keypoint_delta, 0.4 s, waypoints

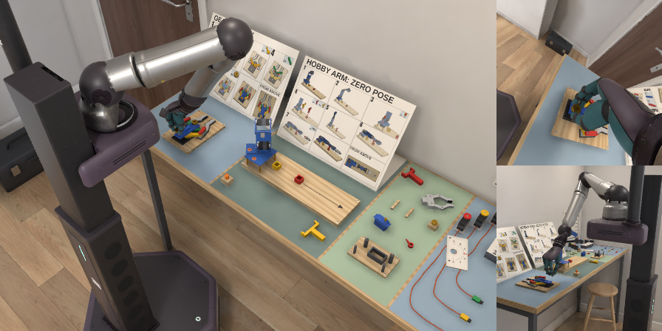R -279 1167 1322, -1 100 -1, -64 0 77, 14, tips 16 31 124, 25 60 126, 6 61 125, -10 43 56, -22 41 51. Base. Camera 1248, -2 72 70, 100 3 0

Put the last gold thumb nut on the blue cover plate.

R502499507499501520505501484t502512496i499494498m500495498r500500500l500500500 B500500500
